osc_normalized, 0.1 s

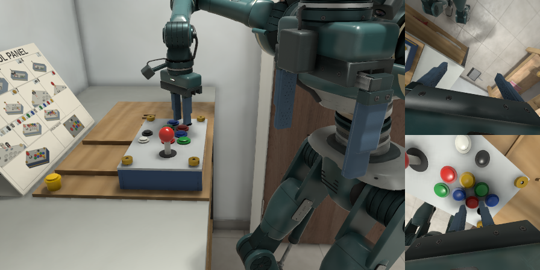R 353 -201 100, 0 0 -100, 41 -91 0, 30. L 335 289 256, 0 0 -100, 0 100 0, 110. Base. Camera 546 537 401, -29 -86 -42, -95 32 -1

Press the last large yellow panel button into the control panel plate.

[0.000, 0.001, 0.112, 0.000, 0.000, 0.000, 0.46, 0.000, 0.000, 0.000, 0.000, 0.000, 0.000, -1.00, 0.000, 0.000, 0.000]
